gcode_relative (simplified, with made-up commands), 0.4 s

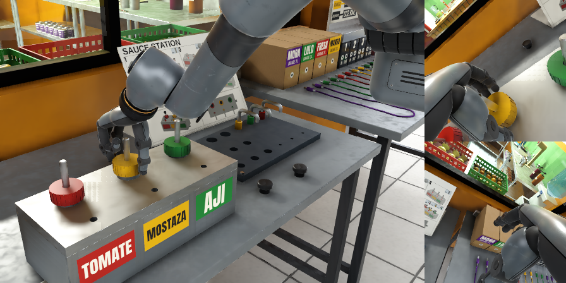R 432 -395 466, -1 0 -100, 90 -43 -1, 96, tips 17 -13 122, 29 106 123, 6 107 125, -18 107 121. L 478 402 155, 0 -1 -100, -99 10 0, 66, tips 16 -5 124, 27 -87 125, 6 -88 125, -13 -40 67. Base. Camera -67 907 543, 51 -74 -43, -82 -58 3

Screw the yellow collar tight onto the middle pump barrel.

T2 G91 G1 X0.2 Y-0.8 Z0.8 A0.2 B-0.2 C25.0 S66.7
